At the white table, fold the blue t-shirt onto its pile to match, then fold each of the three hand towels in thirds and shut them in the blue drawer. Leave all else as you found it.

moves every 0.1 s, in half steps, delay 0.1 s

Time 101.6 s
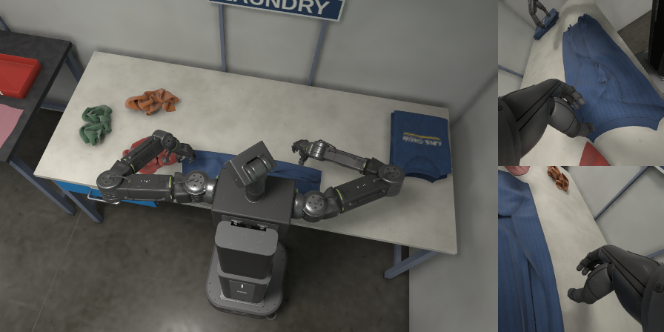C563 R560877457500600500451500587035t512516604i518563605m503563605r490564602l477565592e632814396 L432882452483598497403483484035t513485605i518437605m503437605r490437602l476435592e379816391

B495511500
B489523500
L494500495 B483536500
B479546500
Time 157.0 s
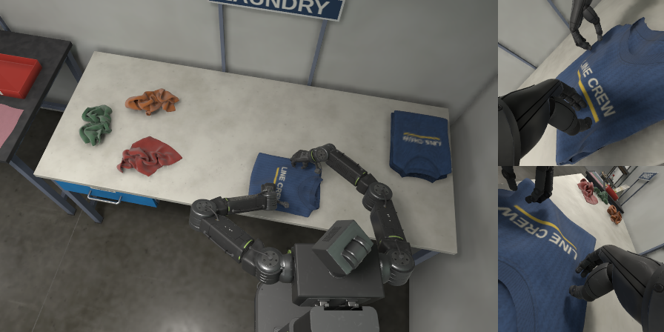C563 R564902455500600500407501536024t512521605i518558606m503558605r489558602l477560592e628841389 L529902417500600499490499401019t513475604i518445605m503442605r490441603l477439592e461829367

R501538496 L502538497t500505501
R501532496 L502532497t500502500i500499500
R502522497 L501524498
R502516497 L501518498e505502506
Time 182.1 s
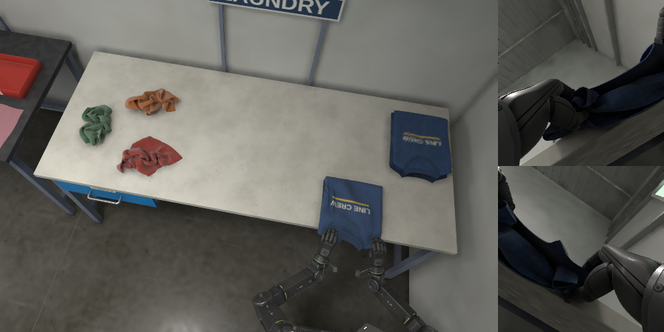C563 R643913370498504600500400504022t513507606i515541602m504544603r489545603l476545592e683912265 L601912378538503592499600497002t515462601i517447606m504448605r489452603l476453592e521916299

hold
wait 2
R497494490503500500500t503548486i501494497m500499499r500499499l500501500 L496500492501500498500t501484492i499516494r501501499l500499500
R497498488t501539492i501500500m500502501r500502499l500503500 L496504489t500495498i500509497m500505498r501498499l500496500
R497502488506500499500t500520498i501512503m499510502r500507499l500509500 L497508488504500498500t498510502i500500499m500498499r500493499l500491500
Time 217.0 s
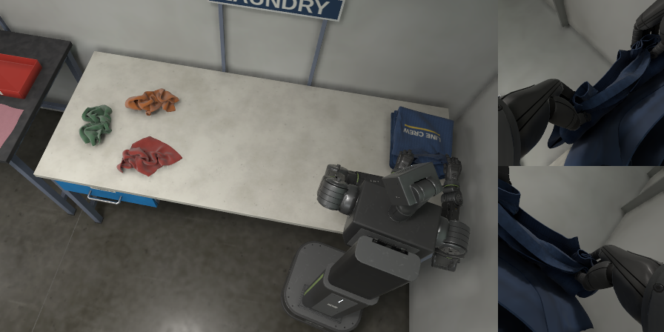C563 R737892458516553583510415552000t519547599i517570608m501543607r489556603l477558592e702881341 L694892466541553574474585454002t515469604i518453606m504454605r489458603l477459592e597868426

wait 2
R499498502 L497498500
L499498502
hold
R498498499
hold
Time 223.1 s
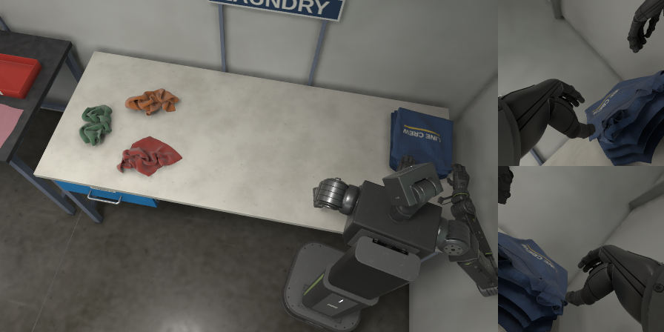C563 R729875434514571569514429569049t513509605i518570605m503570605r489571602l478570593e728857313 L682875442534571562466571438045t513488604i518432606m503430605r490428602l477429593e585881407

Ll500497499
Ll500497499
B498504497
Ll499497499 B494514490
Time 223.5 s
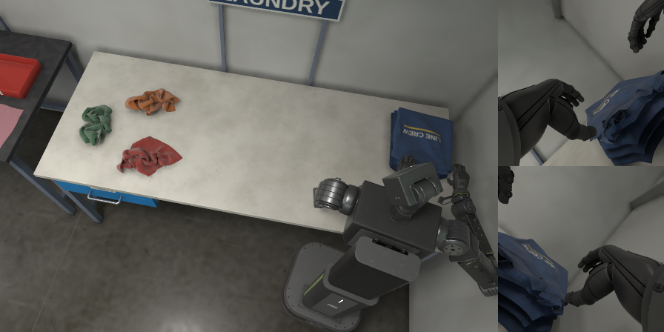C563 R729875434514571569514429570050t513508605i518571605m503570605r489571602l478570593e728856313 L682874442534571562466571438049t513491605i518429606m503430605r490428602l478429593e585881407

Ll499497499 B488529479
B482542470
B479550464
B478551463
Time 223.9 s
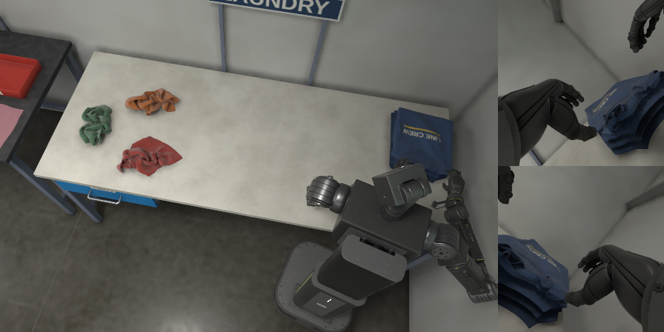C563 R720875426518571568518429568050t513508605i518571605m503570605r489571602l478570593e715856307 L674875438538571559462571440050t513492605i518429606m503430605r490428602l478430593e577881408

B481547466
B485536474
B491522484
hold
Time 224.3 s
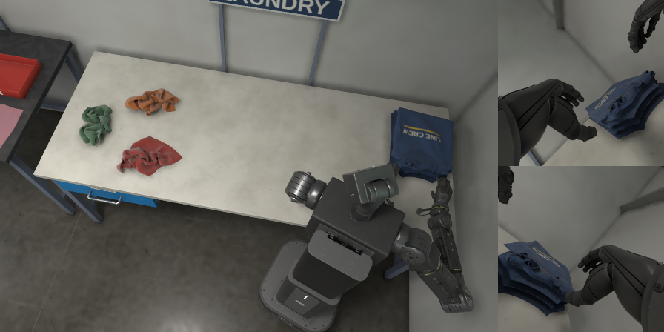C563 R707874417525571566524429567050t513508605i518571605m503570605r489571602l478570593e691856298 L662874433544571556457571444050t513492605i518429606m503430605r490428602l478430593e563881412

hold
hold
hold
hold
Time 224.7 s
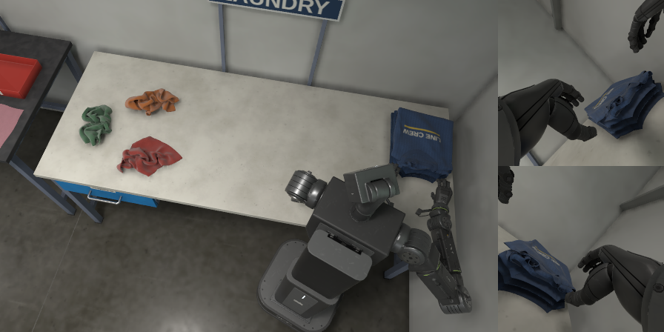C563 R708875416524571566525429566050t513508605i518571605m503570605r489571602l478570593e688856297 L663875433543571556456571444050t513492605i518429606m503430605r490428602l478430593e562881413

hold
hold
hold
R513482522490504507500t500500499i500499500r500499500
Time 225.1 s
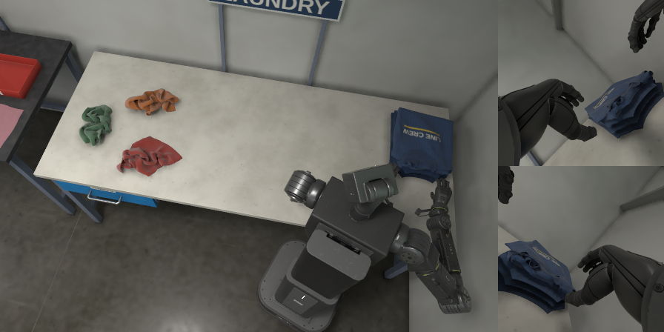C563 R707875416525571566524429566050t513508605i518571605m503570605r489571602l478570593e688856297 L662874433544571556457571444050t513492605i518429606m503430605r490428602l478430593e561881413

R526466542479508512500t500503500i500497500m500499500r500498500l499501499
R541450558468512516500t500501500i500499500l499504499
R549448561464514518500t500506500i500497500m500498500l499501499
R550446560463514520500t499500500i500499500r500499500
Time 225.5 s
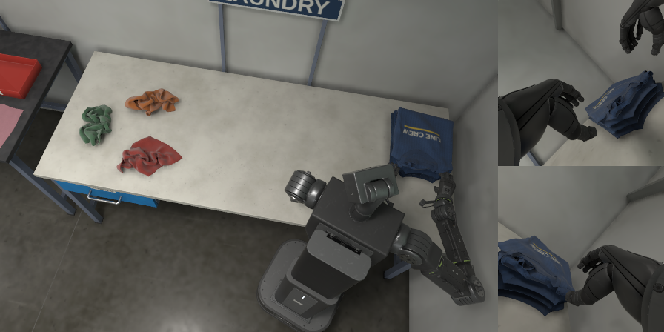C563 R711870423522579557532439572047t513510605i518569605m503570605r489570602l477570593e698849304 L662874433544571556457571444050t513492605i518429606m503430605r490428602l478430593e561881413

R547444560463514520500m500499500r500499500l500503499
R546444562463512520500t500499500m500499500l500501499
R545444566464512518500r500498500l499504498
R544444568466512519500t500505500i500497500m500499500l499500498
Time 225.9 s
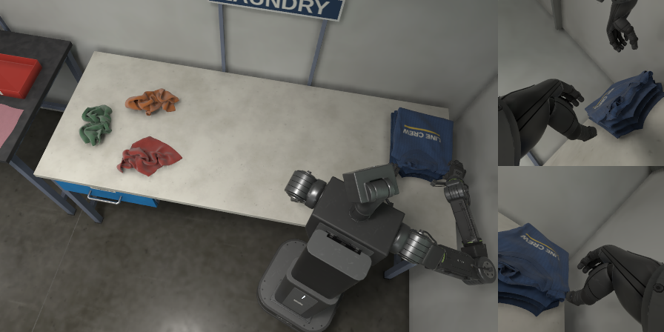C563 R720863432517591538544458580045t512511605i518568605m503568605r489569602l478568593e707842320 L662874433544571556457571444050t513492605i518429606m503430605r490428602l478430593e561881413

R544444568466512519500t500502500i500499500m500498500l499505498
R544444568466512519500t500506500i500497500m500498500l500499499
R543444567466512519500t500500499i500499500m499500500r500499500l500501499e504450635
R544444568464512518500t500499500m500499500l500497500e501424633
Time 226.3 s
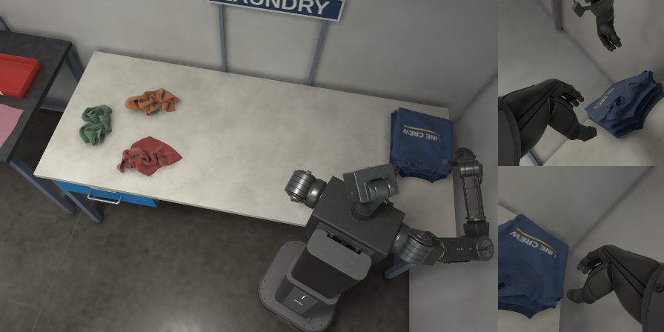C563 R727855443509598518552480583038t513515605i518565605m503566605r489567602l477570592e709839340 L662875433544571556457571444050t513492605i518429606m503430605r490428602l478430593e561881413

R542448564467512518500i500501500e495412624
R531460546476510512500e493428590
hold
R505488506
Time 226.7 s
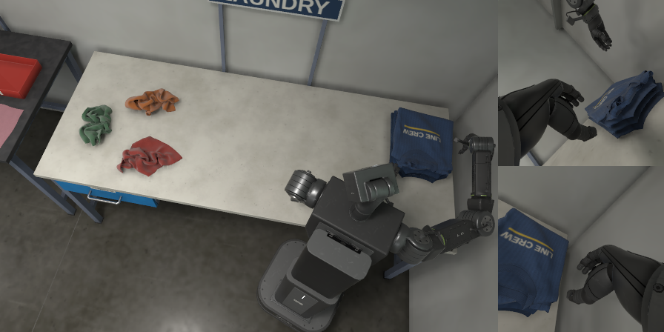C563 R734848452499600500558500581040t512513605i518566605m503566605r489567602l477568592e709826361 L662875433544571556457571444050t513492605i518429606m503430605r490428602l478430593e561881413

hold
hold
hold
R485498494m500501500e503494492 L470492523500498500500e476506492
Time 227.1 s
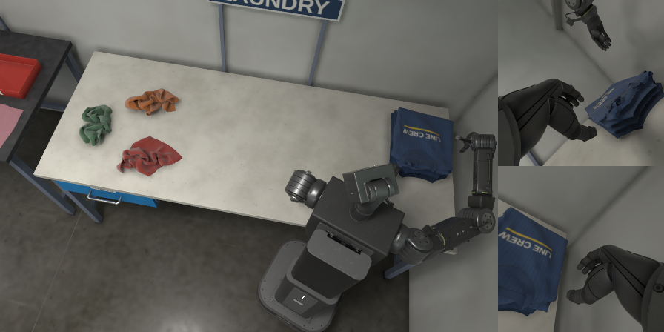C563 R734847452499600500559500581040t512513605i518566605m503566605r489567602l477568592e709825362 L662874433544571556457571444050t513492605i518429606m503430605r490428602l478430593e561881413

R470496487t500499500i500501500r500501500l500501500e509488482 L444486548499494502500e452508497
R460494480e513484472 L421480566497492500500
R454494478500502500500t500498500i500501500m500501500l500501500e513480472 L413478573497492500500e432502511
R456494479t500499500e512476474 L413476577497492500500e432504497
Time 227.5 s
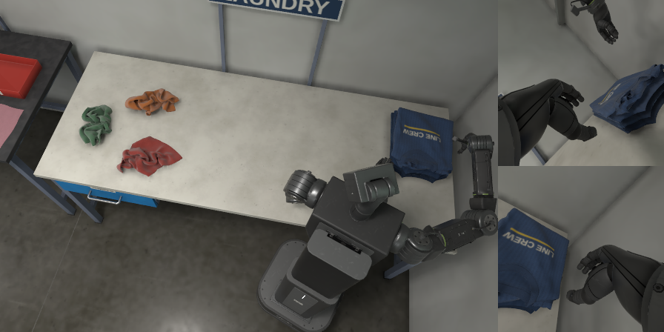C563 R730847450500600500559500581042t512512605i518566605m503566605r489567602l477569592e710824359 L654873440542572556458570442050t513492605i518429606m503430605r490428602l478430593e556882412

R456496479t500499500i500501500m500501500r500501500l500501500e511474476 L413478577498492503500e434502495
R457494478500502500500e510472477 L413478577499490502500e434494508
R455496477t500499500i500501500m500501500r500501500l500501500e510474477 L413478577499490502500
R455494477500502500500i500501500e509470482 L413478577499490502500
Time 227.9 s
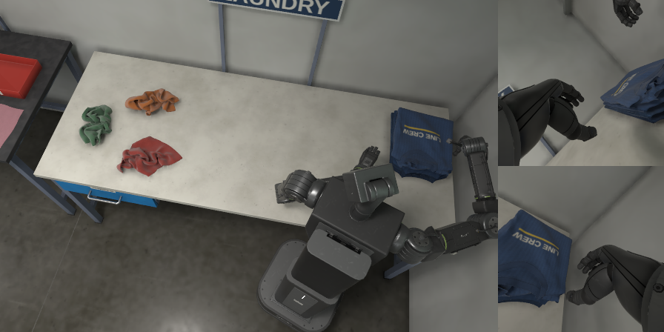C563 R724846447500600500560500580044t512511605i518567605m503567605r489568602l477570592e712820355 L641869452539573556459568439050t513492605i518429606m503430605r490429602l478430593e544882413

R456494479t500498500i500501500m500501500r500501500l500501500e508468483 L413476577499490502500
R456496479499502502500i500501500m500501500e506470485 L413476577498490503500
R456496479499502502500i500501500m500501500r500501500l500501500e505470486 L414476575498490503500
R457494478i500501500m500501500e504474488 L414478575498490503500
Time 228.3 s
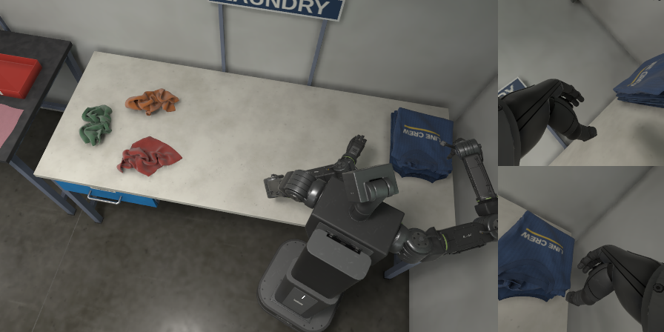C563 R717846444500600501561499579046t512510605i518568605m503569605r489569602l477571592e714815351 L627866464535574557462567436050t513492605i518429606m503430605r490429602l478430593e533878418

R457494478500502500500t500499500i500502500m500501500r500502500l500501500e504470488 L414478575499490502500
R455494477500502500500i500501500m500501500e504470488 L412478574499492502500
R455496477t500499500i500501500m500501500l500501500e502468491 L412476574499492502500e447462521
R457496478499502502500m500501500e500468493 L414476575498490503500e429448525
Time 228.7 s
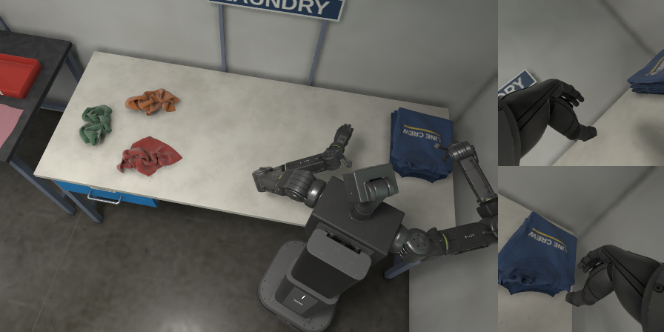C563 R710845440500600501562499579048t512509605i518570605m503570605r489571602l477572592e714811348 L613863476532576557464566434050t513492605i518429606m503430605r490429602l478430593e521871424

R458496479499502502500e501470496 L419478572e435446524
R469496484e500476497 L439484552499494502500e450452520
L464490528e473474510
L486494509e492490504
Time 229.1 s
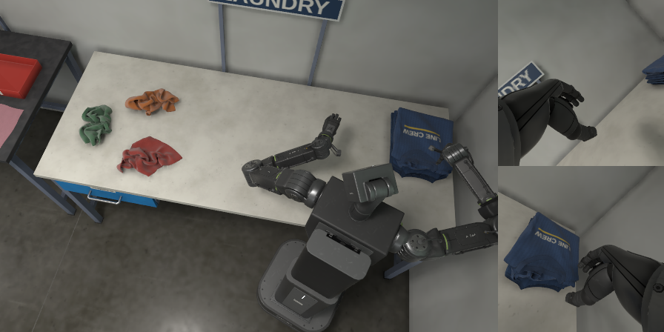C563 R704845438500600500563500578049t512509605i518570605m503570605r489571602l477573592e715806347 L601860487529577558466564431050t513492605i518429606m503430605r490429602l478430593e510863427

L497496500500498500500e500498503
hold
R500498497
hold
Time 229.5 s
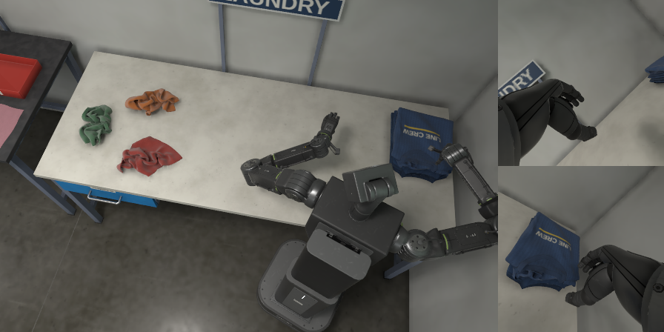C563 R704845437500600500563500578049t512509605i518570605m503570605r489571602l477573592e715805347 L600860487528577558466564431050t513492605i518429606m503430605r490429602l478430593e509862428

hold
hold
R500498497 L500500497
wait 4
Le487468528
L501500498e476434552
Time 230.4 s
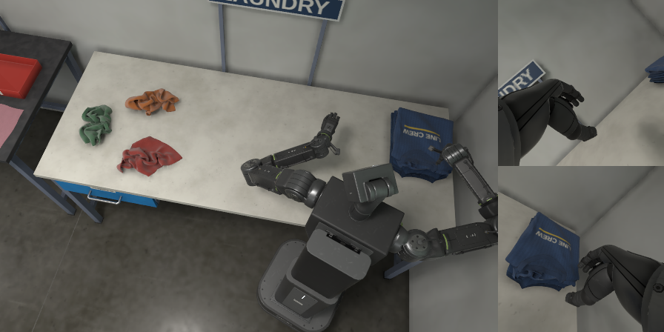C563 R704844437500600500563500578049t512509605i518570605m503570605r489571602l477573592e715805347 L600860487528577558466564431050t513492605i518429606m503430605r490429602l478430593e509861428

Le470406570
Le476398569
Le482400564
L496498499e489408554
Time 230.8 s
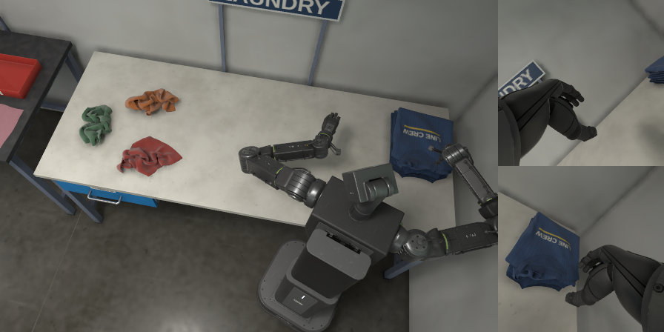C563 R704844437500600500563500578049t512509605i518570605m503570605r489571602l477573592e715805347 L601860487528576558466564431050t513492605i518429606m503430605r490429602l478430593e505850436

Le495416546
L496498499e500424540
Le505428536
Le508432533
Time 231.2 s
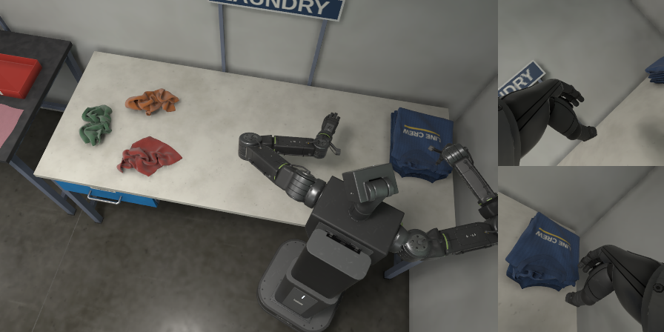C563 R704845437500600500563500578049t512509605i518570605m503570605r489571602l477573592e715805347 L600860487528576558467565431050t513492605i518429606m503430605r490429602l478430593e504834446

Le510436530
Le514438528
Le515440526
Le518438526
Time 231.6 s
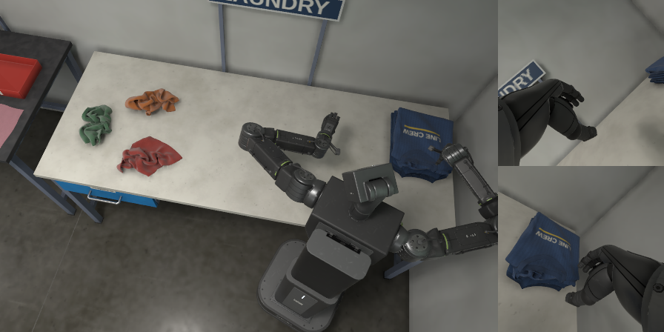C563 R704845437500600500563500578049t512509605i518570605m503570605r489571602l477573592e715805347 L600860487528576558467565431050t513492605i518429606m503430605r490429602l478430593e505826449

Le524438525
Le522436524
Le521450518
hold
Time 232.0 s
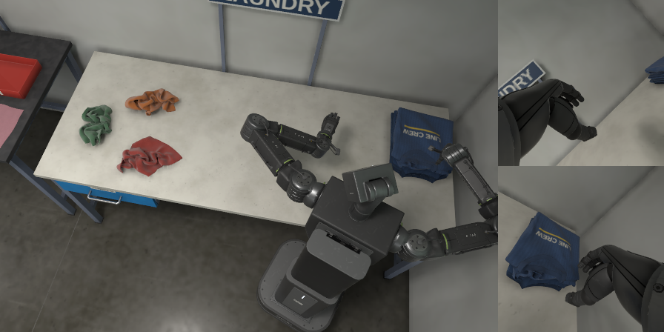C563 R704844437500600500563500578049t512509605i518570605m503570605r489571602l477573592e715805347 L600860487529576558466565431050t513492605i518429606m503430605r490429602l478430593e508817453

hold
hold
hold
hold
R493500492500502500500 L496488502488498506500
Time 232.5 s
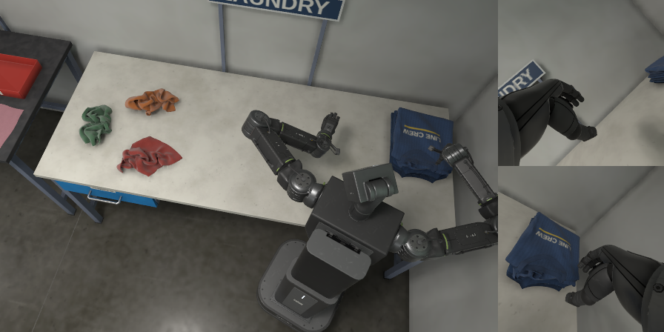C563 R704844437500600500563500578049t512509605i518570605m503570605r489571602l477573592e715805347 L600860487528577558466564431050t513492605i518429606m503430605r490429602l478430593e510813455

R487500490 L494478505477496510500
R482498487e500488497 L492468507466496515500
R481498486500502500500e498480499 L492464507464496515500
R479498484e498480499 L492462507462496517500
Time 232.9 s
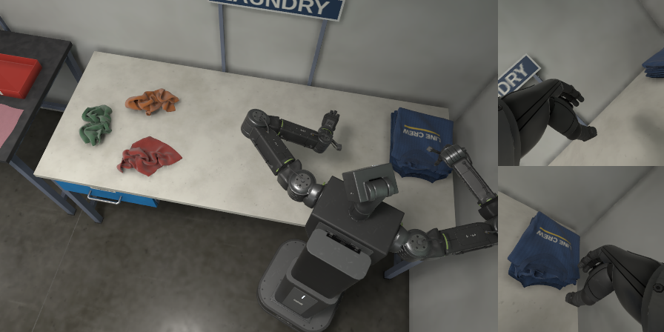C563 R702845436500600500563500577049t512509605i518570605m503570605r489571602l477573592e715805346 L599857488523585548465553423050t513492605i518429606m503429605r490429602l478430593e509810454

R479498484500502500500e498482499 L492464507462494517500
R478500486500502500500e500484497 L494464505461494518500
R480498487e498482499 L495464506461494518500
R478500486500502500500e498482499 L494464508462496517500
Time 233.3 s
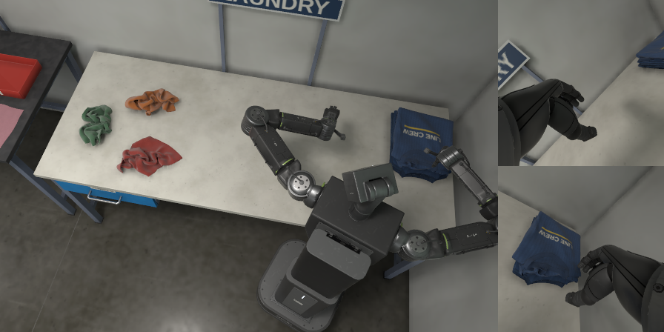C563 R699845434500600500564500577049t512509605i518570605m503570605r489571602l477573592e715801345 L598852489513594530463533413050t513492605i518429606m503429605r490429602l478430593e508804453

R479498484e497484500 L492464507461496516500
R479498484500502500500e498486499 L492464507461496516500
R481498486500502500500e498486499 L494466505462496517500
L495476504473496512500
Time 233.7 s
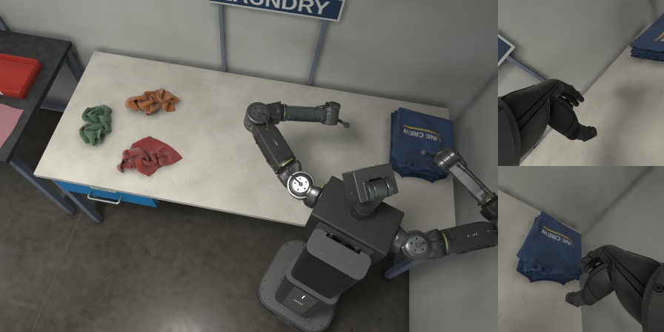C563 R696844432500600500565500576049t512509605i518570605m503570605r489571602l477573592e714799345 L596847490504599509463510408050t513492605i518429606m503429605r490429602l478430593e510799454

R492500494
L498494499
hold
hold
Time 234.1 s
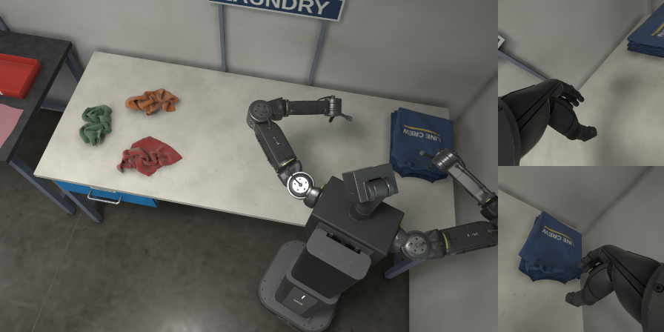C563 R695845431500600500565500576049t512509605i518570605m503570605r489571602l477573592e714798345 L596845490500600500464500407050t513492605i518429606m503429605r490429602l478430593e512796455

hold
B498502502
B493508508
B485517516
B476526524
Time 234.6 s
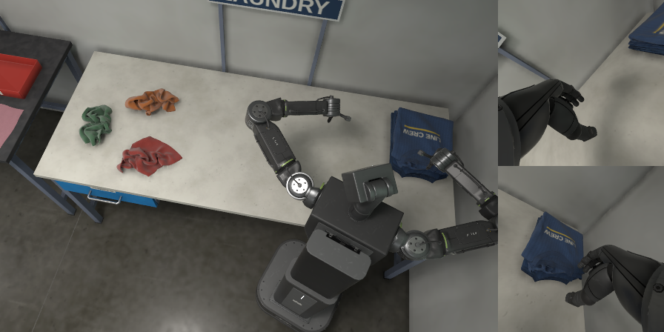C563 R690845433499600500564500577049t512509605i518570605m503570605r489571602l477573592e710798347 L590845490499600500466500406050t513492605i518429606m503429605r490429602l478430593e505796452

B469534531
B463541538
B458546543
B455548546
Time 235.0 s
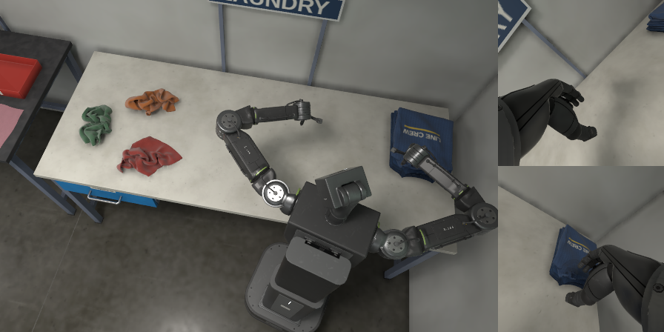C563 R657845438500600500555500583049t512509605i518570605m503570605r489571602l477573592e688797355 L552845485500600500477500403050t513492605i518429606m503429605r490429602l478430593e473796439

B454549547
B454549546
B456547544
B460543540
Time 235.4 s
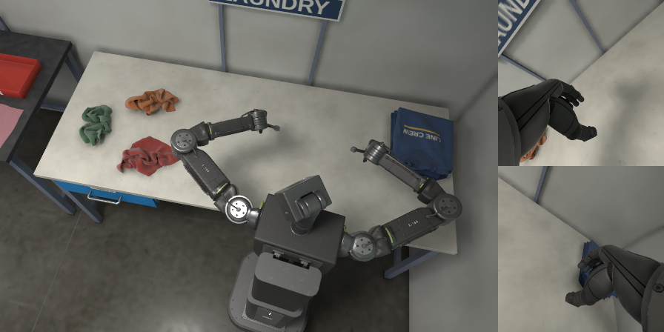C563 R622844441500600500545500589049t512509605i518570605m503570605r489571602l477573592e666798361 L512845474500600500488500401050t513492605i518429606m503429605r490429602l478430593e444796422

L504498498 B465537535
B472530529
B480522521
B488514512
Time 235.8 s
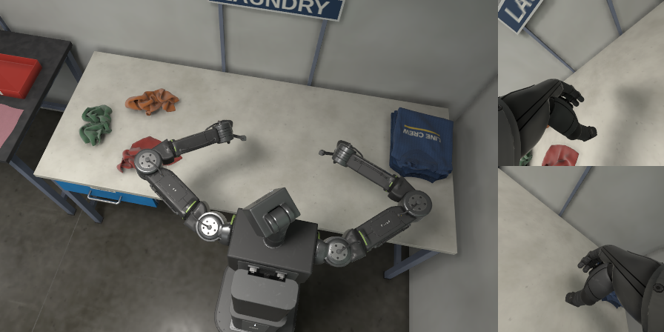C563 R593844439500600500536500593049t512509605i518570605m503570605r489571602l477573592e643798364 L480845462500600500498500400050t513492605i518429606m503429605r490429602l478430593e416796403

hold
B500504501
R504500498 B501508500
B500515500
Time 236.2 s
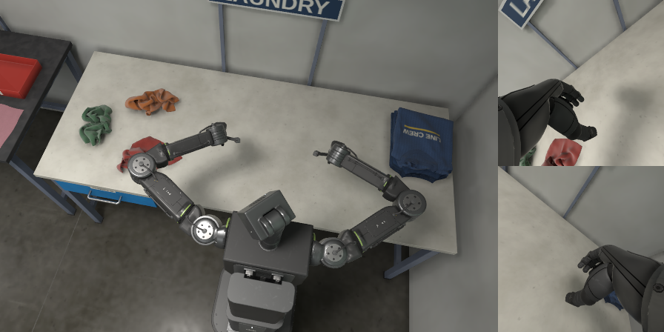C563 R589845439500600500535500594049t512509605i518570605m503570605r489571602l477573592e637798365 L476845461500600500499500400050t513492605i518429606m503429605r490429602l478430593e410796398

B499521500
B499527500
B499532500
B499537500
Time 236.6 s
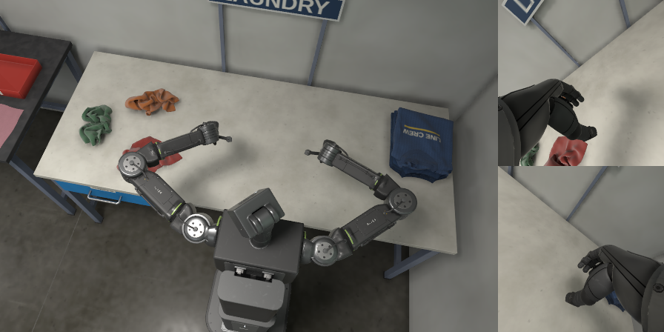C563 R577844441500600500535500594049t512509605i518570605m503570605r489571602l477573592e626798367 L464844462500600500499500400050t513492605i518429606m503429605r490429602l478430593e398796400

B499542500
B499547500
B499551500
B499555500
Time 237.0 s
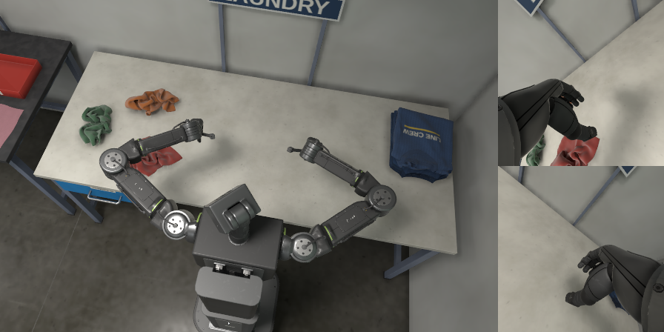C563 R562845444500600500535500594049t512509605i518570605m503570605r489571602l477573592e612798369 L449845465500600500499500400050t513492605i518429606m503429605r490429602l478430593e385796402

B498558501
B498562501
B498565500
B498567500
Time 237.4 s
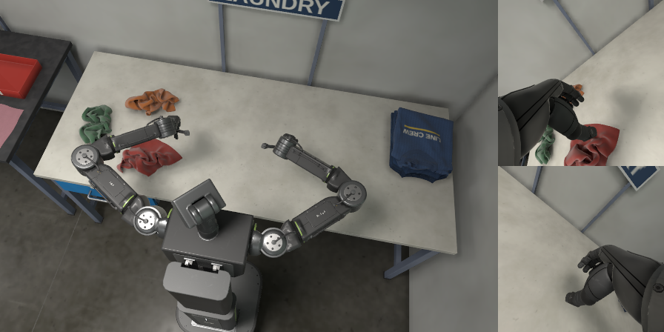C563 R537845448500600500535500594049t512509605i518570605m503570605r489571602l477573592e589798373 L424845469500600500499500400050t513492605i518429606m503429605r490429602l478430593e361796406

B498569500
B498571501
B498572500
B498572500
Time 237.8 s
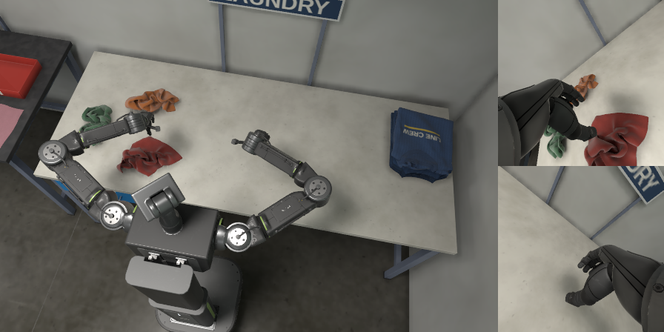C563 R508845452500600500535500594049t512509605i518570605m503570605r489571602l477573592e560798378 L395845473500600500499500400050t513492605i518429606m503429605r490429602l478430593e333796410

B499573500
B498573501
B498572501
B498570501
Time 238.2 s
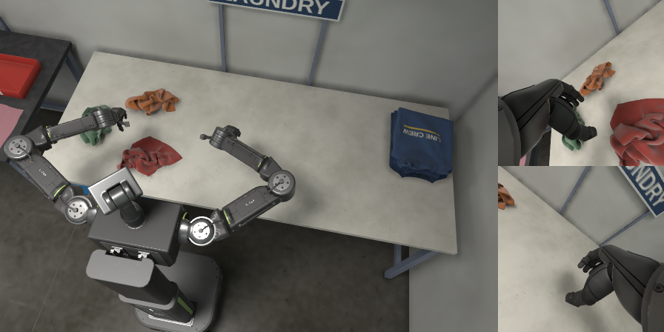C563 R478845457500600500535500594049t512509605i518570605m503570605r489571602l477573592e530798383 L365845478500600500499500400050t513492605i518429606m503429605r490429602l478430593e303796415

B498568500
B498566500
B498564500
B499562500
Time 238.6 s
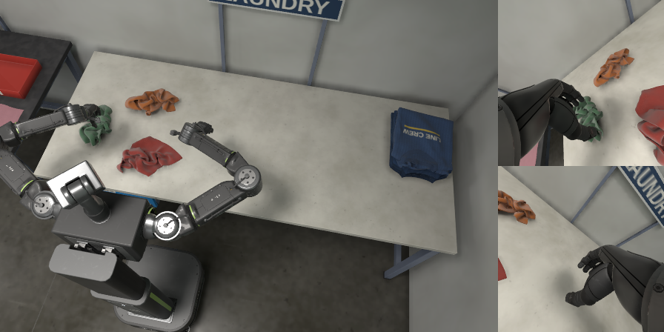C563 R450844462500600500535500594049t512509605i518570605m503570605r489571602l477573592e502798387 L337845483500600500499500400050t513492605i518429606m503429605r490429602l478430593e274796419

B499558500
B499554501
B498550501
B499546500
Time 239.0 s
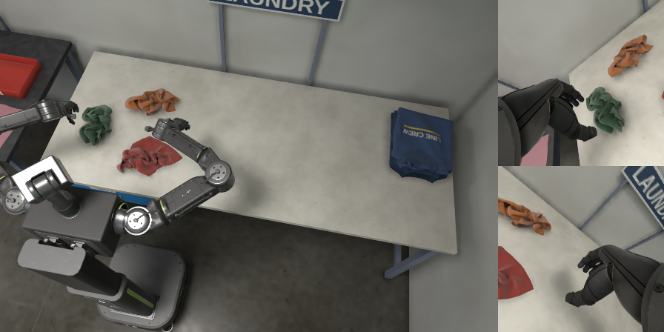C563 R426845466500600500534500594049t512509605i518570605m503570605r489571602l477573592e478798392 L313845487500600500500500400050t513492605i518429606m503429605r490429602l478430593e250796423

B499541500
B499536500
B499531500
B499526500
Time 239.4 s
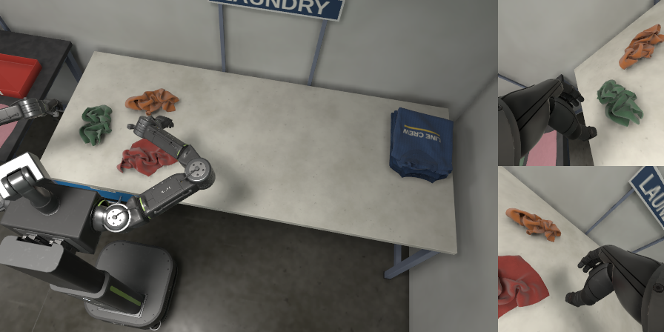C563 R410844468500600500534500594049t512509605i518570605m503570605r489571602l477573592e461798394 L297845489500600500500500400050t513492605i518429606m503429605r490429602l478430593e233796426

B499520500
B500514500
B500508500
hold
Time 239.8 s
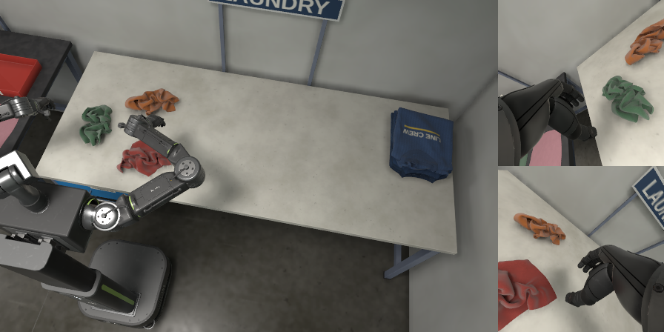C563 R402844469500600500534500594049t512509605i518570605m503570605r489571602l477573592e452798396 L289845490500600500500500400050t513492605i518429606m503429605r490429602l478430593e224796427

hold
hold
hold
hold
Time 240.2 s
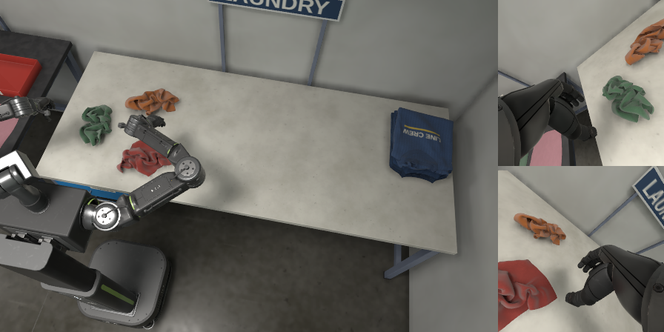C563 R402845469500600500534500594049t512509605i518570605m503570605r489571602l477573592e451798396 L289845490500600500500500400050t513492605i518429606m503429605r490429602l478430593e223796427

hold
B499498502
B498492506
B496483512
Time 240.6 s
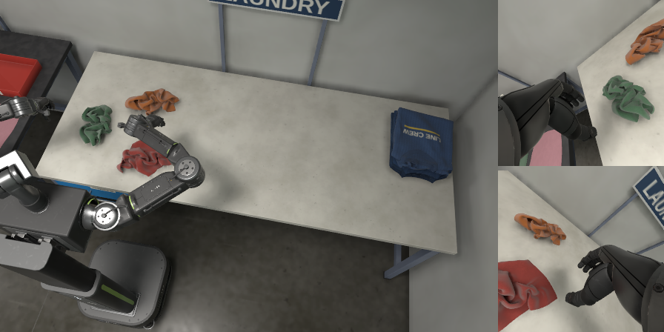C563 R402845470500600500534500594049t512509605i518570605m503570605r489571602l477573592e451798396 L289845490500600500500500400050t513492605i518429606m503429605r490429602l478430593e223796427

B494475519
B492467525
B491460530
B490453535
